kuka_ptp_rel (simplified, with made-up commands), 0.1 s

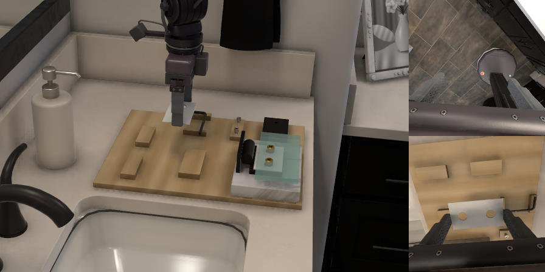R joints 10 110 -39 97 -60 16 131, 323 -586 106, 0 -1 -100, -63 -78 1, 89. L joints 7 138 17 128 -71 50 142, 344 295 350, 0 0 -100, 0 -100 0, 110. Torso joints 836. Base. Camera 897 430 697, -46 -74 -49, -86 51 3

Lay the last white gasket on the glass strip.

R: PTP_REL {A1 2.57, A2 2.41, A3 -3.38, A4 6.01, A5 2.06, A6 -1.53, A7 3.31}
R: GRIP(85.6)
L: PTP_REL {A1 -0.15, A2 0.06, A3 0.09, A4 -0.07, A5 0.06, A6 0.00, A7 0.06}
